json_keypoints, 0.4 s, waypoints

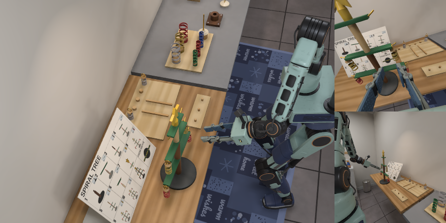R 464 309 1054, 83 -25 -50, -29 -96 -1, 38. Base. Camera 540 1231 2435, 5 -60 -80, -100 -2 -5
{"arm": {"points": [364.5, 338.1, 1113.6, 472.7, 336.4, 1054.1, 455.8, 280.7, 1053.4]}, "base": [0.0, 0.0, 0.000]}

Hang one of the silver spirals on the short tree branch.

{"arm": {"points": [443.0, 171.9, 1095.3, 525.5, 196.4, 1006.8, 522.0, 138.3, 1006.6]}}
